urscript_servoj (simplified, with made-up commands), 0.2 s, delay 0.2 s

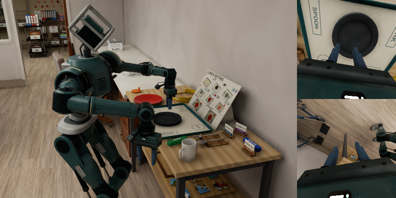R joints 112 67 -120 87 -81 81 -61, 473 -439 952, 0 0 -100, -98 21 0, 50. L joints 64 53 -64 108 80 -95 -104, 438 231 914, 0 -9 -100, -43 90 -8, 38. Torso joints 387. Base. Camera 723 -1342 1562, -24 91 -35, 97 25 -1
right: servoj([1.9466, 1.1641, -2.0866, 1.5100, -1.4107, 1.4109, -1.0647])
right: rq_move(138)
left: servoj([1.1112, 0.9273, -1.1221, 1.8852, 1.3946, -1.6502, -1.8089])
left: rq_move(167)
set_torso([0.387])
set_base([0.000, 0.000, 0.0000])

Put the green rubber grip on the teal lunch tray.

left: servoj([1.1781, 0.8871, -1.1784, 1.8788, 1.3834, -1.6724, -1.7923])
